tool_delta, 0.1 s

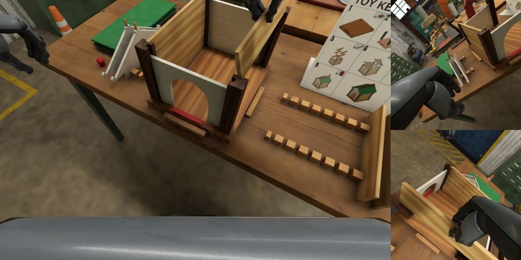R 161 249 451, 23 96 -16, -87 28 40, 3, tips 17 36 123, 24 56 125, 6 55 124, -13 53 121. L -382 305 360, 0 100 0, -42 0 -91, 22, tips 17 -27 124, 25 -66 125, 6 -66 124, -14 -66 121. Base. Head 0 60. Camera 546, 0 87 50, 100 0 0

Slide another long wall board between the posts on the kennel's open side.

R499502501500501499497t506540478i498474487m500488494r501493496 L500500500t500500500i500500500m500500500r500500500 B500500500
